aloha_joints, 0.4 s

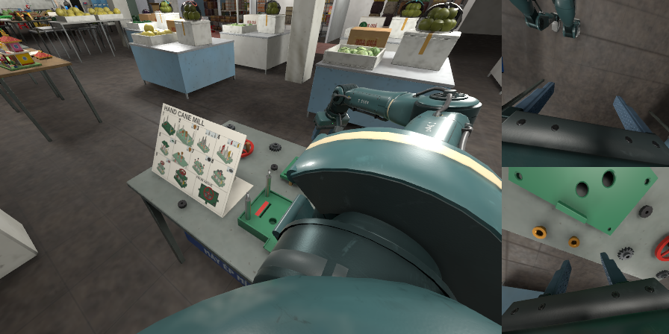R joints 93 106 -106 65 -86 60 6, 237 -786 954, 22 -21 -95, 73 68 2, 55. L joints 110 78 -83 131 111 -107 57, 300 301 1140, 0 1 -100, 0 100 1, 110. Torso joints 450. Base. Head -54 41. Camera 78 -68 1385, 44 -61 -66, -81 -58 0
[1.915, 1.361, -1.448, 2.291, 1.938, -1.870, 0.987, 1.00, 1.627, 1.845, -1.857, 1.128, -1.501, 1.047, 0.106, 0.50, 0.450, 0.000, 0.000, 0.000, -0.948, 0.722]

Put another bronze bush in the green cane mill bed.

[1.915, 1.361, -1.448, 2.291, 1.938, -1.870, 0.987, 1.00, 1.603, 1.695, -1.862, 0.857, -1.458, 1.082, 0.208, 0.50, 0.450, 0.000, 0.000, 0.000, -0.947, 0.722]
